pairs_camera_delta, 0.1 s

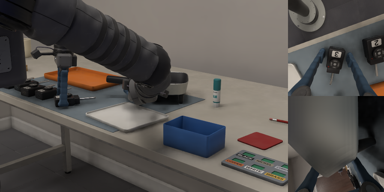R -51 -53 1549, -20 -14 97, -11 99 12, 55. L -283 8 1486, -8 96 25, -30 -27 92, 68. Camera 449, -1 -96 -28

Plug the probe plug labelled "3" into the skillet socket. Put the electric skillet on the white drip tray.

R: position x=+0 y=-1 z=+5 rotation rx=-0.1 ry=+0.3 rz=-0.1 | L: position x=+0 y=+5 z=+1 rotation rx=+0.1 ry=+0.1 rz=-0.2
